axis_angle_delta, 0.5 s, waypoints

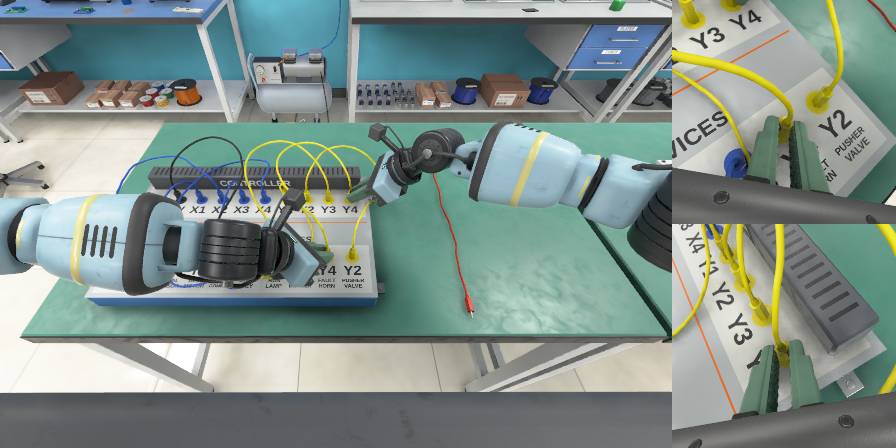R 609 -41 915, 23 64 -73, 94 -34 0, 11. L 452 24 916, 45 -52 -73, -76 -65 0, 11. Base. Head 0 51. Camera 160 0 1365, 63 0 -78, 0 -100 0

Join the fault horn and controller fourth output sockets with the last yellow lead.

right position: 0.1 -0.1 0.1; rotation: -0.20 -0.98 -0.02 0.5; gripper: 2.6
left rotation: 0.68 0.62 -0.40 0.1; gripper: 2.6
base: 0.0 0.0 0.0
